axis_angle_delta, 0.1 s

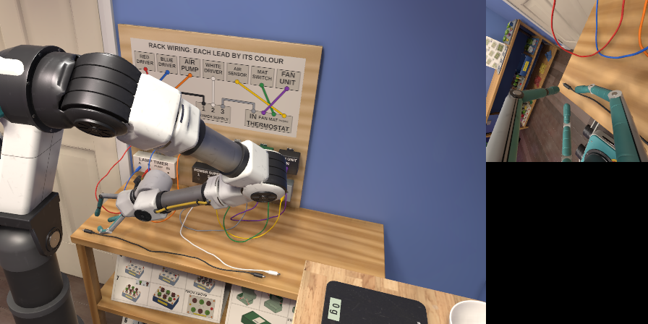R 395 63 822, 19 72 -67, -18 -64 -74, 38, tips 0 -25 199, 22 13 199, -22 13 199. Base. Camera -521 -507 1629, 86 12 -50, 17 -99 4

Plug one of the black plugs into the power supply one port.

position: 0.8 3.1 -4.1; rotation: 0.01 -0.21 -0.98 2.0; gripper: 3.1; thumb: 0.0 0.4 0.0; index: -0.4 -0.2 0.0; middle: 0.3 -0.2 0.0
base: 0.0 0.0 0.0
